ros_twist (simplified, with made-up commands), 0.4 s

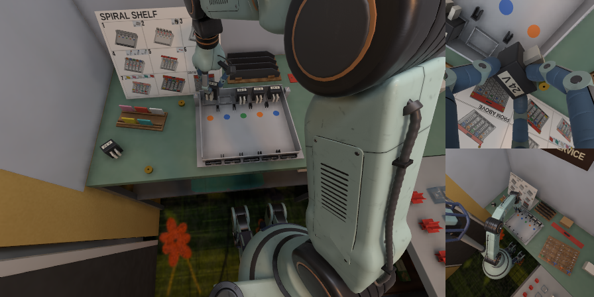R 487 205 155, -1 0 -100, -16 99 0, 36, tips 0 -31 145, 13 8 145, -27 17 146. Base. Camera 40 205 602, 42 -4 -90, -9 -100 0

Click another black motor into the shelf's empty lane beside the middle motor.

twist: {linear: {x: 0.099, y: -0.117, z: -0.079}, angular: {x: 0.00, y: 0.00, z: 0.76}}
gripper: {position: 0.021}
thumb: {thumb_x: 0.000, thumb_y: 0.000, thumb_z: 0.000}
index: {index_x: 0.000, index_y: 0.000, index_z: 0.000}
middle: {middle_x: 0.000, middle_y: 0.000, middle_z: 0.000}
cmd_vel: {linear: {x: 0.000, y: 0.000}, angular: {z: 0.000}}
